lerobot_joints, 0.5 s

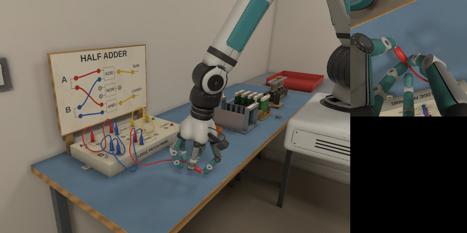R joints -44 22 130 -12 21 39, 383 283 56, 15 4 -99, 95 27 15, 53, tips 0 -46 147, 9 -3 147, 16 23 146, -17 23 147, -9 -3 146. Torso joints 714. Base. Camera 28 830 440, 56 -75 -35, -80 -61 1
{"j1.pos": -43.5, "j2.pos": 21.9, "j3.pos": 130.0, "j4.pos": -11.7, "j5.pos": 20.6, "j6.pos": 38.6, "grip.pos": 33, "thumb_x.pos": 0.0, "thumb_y.pos": -46.2, "thumb_z.pos": 146.9, "index_x.pos": 9.2, "index_y.pos": -2.8, "index_z.pos": 146.6, "middle_x.pos": 16.3, "middle_y.pos": 23.1, "middle_z.pos": 146.4, "ring_x.pos": -16.9, "ring_y.pos": 23.1, "ring_z.pos": 146.5, "little_x.pos": -8.9, "little_y.pos": -2.6, "little_z.pos": 146.5, "t1.pos": 713.5, "forward.pos": 0.0, "left.pos": 0.0, "turn_left.pos": 0.0}

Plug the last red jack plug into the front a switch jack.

{"j1.pos": -43.7, "j2.pos": 19.9, "j3.pos": 130.2, "j4.pos": -11.0, "j5.pos": 22.4, "j6.pos": 37.9, "grip.pos": 34, "thumb_x.pos": 0.0, "thumb_y.pos": -47.2, "thumb_z.pos": 146.6, "index_x.pos": -7.2, "index_y.pos": -1.7, "index_z.pos": 137.1, "middle_x.pos": 16.5, "middle_y.pos": 22.8, "middle_z.pos": 146.9, "ring_x.pos": -17.0, "ring_y.pos": 23.2, "ring_z.pos": 147.0, "little_x.pos": 5.2, "little_y.pos": -2.6, "little_z.pos": 137.9, "t1.pos": 713.6, "forward.pos": -0.1, "left.pos": 0.1, "turn_left.pos": 0.0}
